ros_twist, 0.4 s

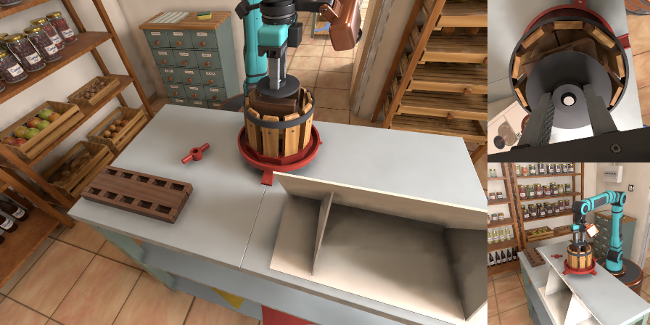R 684 -19 234, 0 0 -100, -87 50 0, 36. Camera 1179 -123 508, -68 0 -74, 11 99 -10

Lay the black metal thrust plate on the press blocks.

twist: {linear: {x: 0.000, y: 0.001, z: -0.022}, angular: {x: 0.00, y: 0.00, z: 0.00}}
gripper: {position: 0.026}
